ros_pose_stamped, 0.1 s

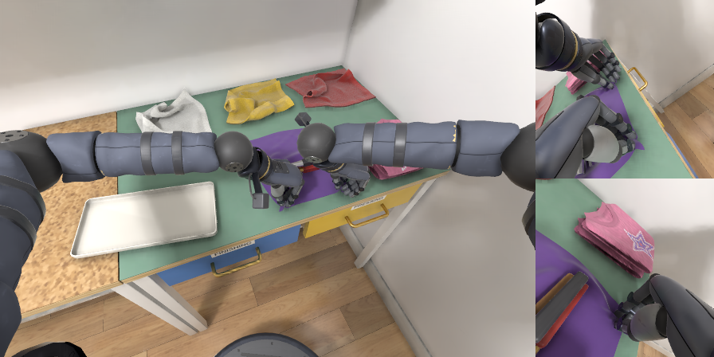R 537 -147 816, 1 -2 -100, 41 -91 2, 0, tips 15 39 125, 22 52 126, 4 50 126, -13 47 122, -28 49 109. L 473 -7 816, 1 -1 -100, -41 91 -1, 0, tips 15 -39 125, 23 -50 126, 4 -49 126, -13 -47 122, -27 -49 109. Base. Head 5 52. Camera 124 7 1346, 61 5 -79, 9 -100 0
right_pose: {position: {x: 0.5367, y: -0.1466, z: 0.8159}, orientation: {x: 0.978, y: 0.208, z: 0.003, w: 0.011}}
right_gripper: {position: 0.0000}
right_thumb: {thumb_x: 0.0151, thumb_y: 0.0388, thumb_z: 0.1254}
right_index: {index_x: 0.0216, index_y: 0.0517, index_z: 0.1260}
right_middle: {middle_x: 0.0037, middle_y: 0.0498, middle_z: 0.1259}
right_ring: {ring_x: -0.0125, ring_y: 0.0472, ring_z: 0.1220}
right_little: {little_x: -0.0281, little_y: 0.0492, little_z: 0.1093}
left_pose: {position: {x: 0.4732, y: -0.0066, z: 0.8156}, orientation: {x: -0.208, y: 0.978, z: -0.007, w: 0.003}}
left_gripper: {position: 0.0000}
left_thumb: {thumb_x: 0.0148, thumb_y: -0.0391, thumb_z: 0.1252}
left_index: {index_x: 0.0232, index_y: -0.0505, index_z: 0.1256}
left_middle: {middle_x: 0.0035, middle_y: -0.0487, middle_z: 0.1256}
left_ring: {ring_x: -0.0128, ring_y: -0.0468, ring_z: 0.1220}
left_little: {little_x: -0.0272, little_y: -0.0489, little_z: 0.1094}
base: {forward: 0.0000, left: 0.0000, turn_left: 0.000}
head: {pan: 0.086, tilt: 0.906}

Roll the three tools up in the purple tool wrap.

right_pose: {position: {x: 0.5374, y: -0.1479, z: 0.8141}, orientation: {x: 0.978, y: 0.207, z: 0.002, w: 0.011}}
right_gripper: {position: 0.0003}
right_thumb: {thumb_x: 0.0181, thumb_y: 0.0658, thumb_z: 0.1134}
right_index: {index_x: 0.0196, index_y: 0.0367, index_z: 0.1200}
right_middle: {middle_x: 0.0047, middle_y: 0.0408, middle_z: 0.1219}
right_ring: {ring_x: -0.0125, ring_y: 0.0471, ring_z: 0.1220}
right_little: {little_x: -0.0279, little_y: 0.0496, little_z: 0.1093}
left_pose: {position: {x: 0.4734, y: -0.0068, z: 0.8137}, orientation: {x: -0.208, y: 0.978, z: -0.006, w: 0.003}}
left_thumb: {thumb_x: 0.0189, thumb_y: -0.0712, thumb_z: 0.1099}
left_index: {index_x: 0.0192, index_y: -0.0318, index_z: 0.1177}
left_middle: {middle_x: 0.0045, middle_y: -0.0401, middle_z: 0.1211}
left_ring: {ring_x: -0.0127, ring_y: -0.0476, ring_z: 0.1220}
left_little: {little_x: -0.0270, little_y: -0.0496, little_z: 0.1093}
